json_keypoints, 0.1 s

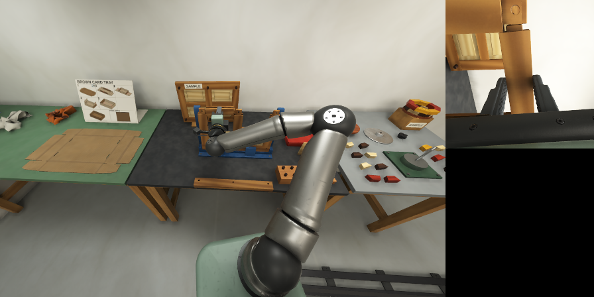R 616 55 302, 98 -21 1, 1 6 100, 35. Base. Head -9 47. Camera 11 138 705, 67 -11 -73, -16 -99 0
{"arm": {"points": [498.8, 80.8, 301.3, 615.9, 53.6, 274.5, 616.2, 56.8, 329.6]}, "base": [0.0, 0.0, 0.000], "head": [-0.159, 0.819]}

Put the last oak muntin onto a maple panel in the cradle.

{"arm": {"points": [498.9, 80.4, 295.5, 615.9, 54.2, 272.7, 616.2, 55.3, 317.9]}}
